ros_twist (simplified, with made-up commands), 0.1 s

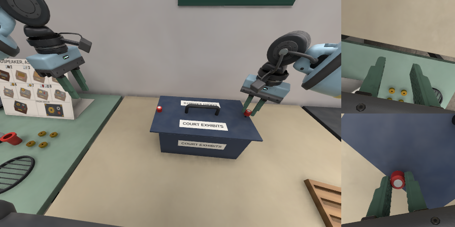R 547 -253 1022, 0 0 -100, 55 84 0, 21. L 498 344 1101, 0 0 -100, -100 1 0, 38. Base. Head 6 43. Camera 201 8 1305, 73 7 -68, 10 -100 0

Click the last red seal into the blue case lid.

right_twist: {linear: {x: -0.001, y: 0.003, z: -0.021}, angular: {x: 0.00, y: 0.00, z: 0.00}}
right_gripper: {position: 0.009}
left_twist: {linear: {x: 0.000, y: 0.000, z: 0.000}, angular: {x: 0.00, y: 0.00, z: 0.00}}
left_gripper: {position: 0.038}
cmd_vel: {linear: {x: 0.000, y: 0.000}, angular: {z: 0.00}}
head: {pan: 0.00, tilt: 0.00}
